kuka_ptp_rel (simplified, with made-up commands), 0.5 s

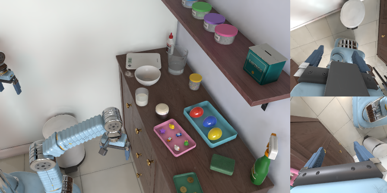R joints 71 -24 10 76 -6 110 -64, 151 -474 838, 0 0 -100, 0 100 0, 94. L joints -22 12 4 60 -21 115 18, 425 203 838, 0 0 -100, 0 -100 0, 94. Torso joints 135. Camera -472 -723 1804, 71 14 -69, 20 -98 1

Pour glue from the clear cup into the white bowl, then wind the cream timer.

R: PTP_REL {A1 -3.03, A2 -0.65, A3 2.78, A4 0.88, A5 0.13, A6 -3.41, A7 -2.03}
L: PTP_REL {A1 -0.03, A2 0.00, A3 0.01, A4 0.10, A5 0.02, A6 -0.02, A7 0.08}
